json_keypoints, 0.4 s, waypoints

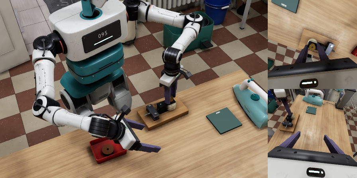R 625 -130 1060, 12 69 -71, 98 -17 0, 110. L 455 141 956, 0 0 -100, 30 -95 0, 41. Base. Camera 1206 -596 2078, -57 41 -71, 61 79 -4
{"right": {"points": [610.5, -213.8, 1145.0, 561.2, -119.2, 1060.0, 689.0, -141.7, 1059.8]}, "left": {"points": [455.1, 141.1, 1076.0, 464.0, 111.6, 956.1, 445.4, 169.8, 956.0]}, "base": [0.0, 0.0, 0.000]}

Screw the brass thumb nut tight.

{"right": {"points": [608.2, -213.6, 1144.6, 560.9, -118.0, 1059.5, 688.3, -142.5, 1060.0]}, "left": {"points": [454.4, 140.1, 1076.1, 482.7, 129.3, 956.1, 425.7, 150.9, 956.2]}}
